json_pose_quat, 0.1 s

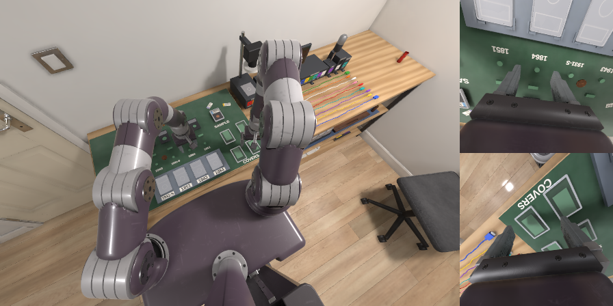R 332 -331 881, 0 0 -100, 46 89 0, 94. L 471 -45 865, 0 0 -100, 0 100 0, 62. Base. Head -27 63. Camera -1 -31 1647, 40 -21 -89, -46 -89 0
{"right": {"position": [0.332, -0.331, 0.881], "rotation": [0.002, 0.235, 0.972, 0.001], "gripper": 0.094}, "left": {"position": [0.471, -0.045, 0.865], "rotation": [0.002, 0.000, -1.000, 0.002], "gripper": 0.062}, "base": [0.000, 0.000, 0.000], "head": [-0.479, 1.106]}

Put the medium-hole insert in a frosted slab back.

{"left": {"position": [0.515, -0.010, 0.865], "rotation": [-0.001, 0.000, -1.000, 0.000]}}
